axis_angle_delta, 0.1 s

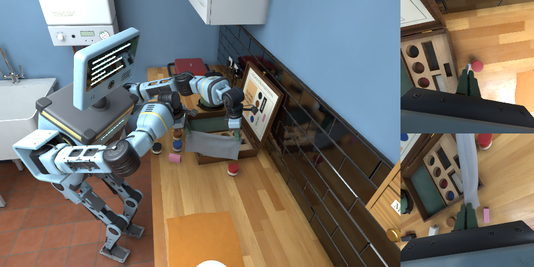R 462 147 183, 26 34 -91, 28 -92 -26, 2. L 683 193 181, 20 5 -98, 19 -98 -1, 2. Base. Camera 825 -692 885, -27 74 -62, 93 36 3

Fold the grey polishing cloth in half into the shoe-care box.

right position: 0.0 0.3 -0.1; rotation: -0.95 0.18 -0.27 0.2; gripper: 0.0
left position: 0.0 0.4 -0.1; rotation: -0.99 -0.10 -0.14 0.3; gripper: 0.0
base: 0.2 1.5 4.3
